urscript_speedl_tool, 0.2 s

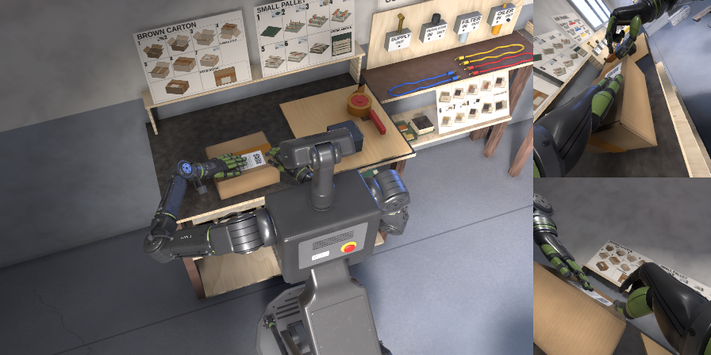R -68 1337 1193, -64 48 61, -33 -88 35, 6, tips 15 32 125, 15 62 125, 7 44 74, -10 40 66, -22 39 59. L -238 1415 1157, 22 96 19, -79 29 -54, 30, tips 56 -104 74, 27 -143 97, 4 -154 102, -18 -144 99, -40 -124 85. Base. Camera 1481, -4 77 63, 100 6 0

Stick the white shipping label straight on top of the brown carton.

speedl(in_tool([-0.020, 0.031, -0.128, 0.00, 0.00, 0.00]), a=5) # right
rq_move(238) # right
set_thumb([0.000, 0.000, 0.000]) # right
set_index([0.000, 0.000, 0.000]) # right
set_middle([0.000, 0.000, 0.000]) # right
set_ring([0.000, 0.000, 0.000]) # right
set_little([0.000, 0.000, 0.000]) # right
speedl(in_tool([0.006, -0.023, -0.075, 0.00, 0.00, 0.00]), a=5) # left
rq_move(205) # left
set_thumb([0.000, 0.000, 0.000]) # left
set_index([0.004, 0.003, 0.006]) # left
set_middle([0.000, 0.000, 0.000]) # left
set_ring([0.000, 0.003, -0.003]) # left
set_little([0.000, 0.000, 0.000]) # left
set_base([0.000, 0.000, 0.00])
